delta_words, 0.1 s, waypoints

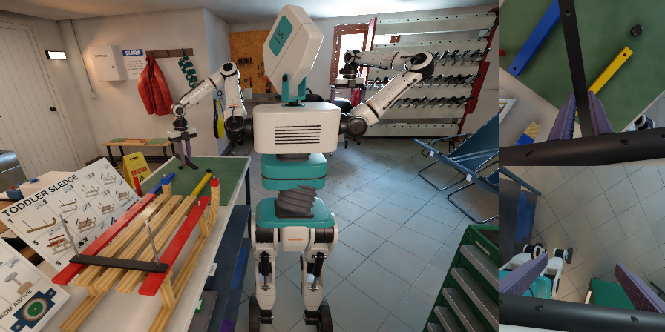R 487 236 1188, 0 100 0, 100 0 -5, 128. L -340 428 1077, 0 100 1, 78 0 62, 23. Base. Camera 602, -2 40 92, 100 4 0

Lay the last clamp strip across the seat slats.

R right 1 tipaway 0 L right 15 up 21 near 60 ccw 9 close 23 B500500500
